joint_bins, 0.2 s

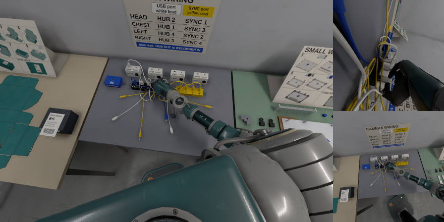R joints 5 27 -33 84 -74 -10 34, 585 -150 57, 86 -33 -40, 41 90 14, 5, tips 18 32 107, 18 60 109, 7 45 62, -11 43 56, -22 42 51. Torso joints 843. Base. Head -18 65. Camera 110 -22 741, 39 -13 -91, -31 -95 0

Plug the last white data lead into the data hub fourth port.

128 126 129 123 105 129 150 0 128 128 128 128 128 128 128 128 128 128 128 128 128 128 128 128 128 128 128 128 128
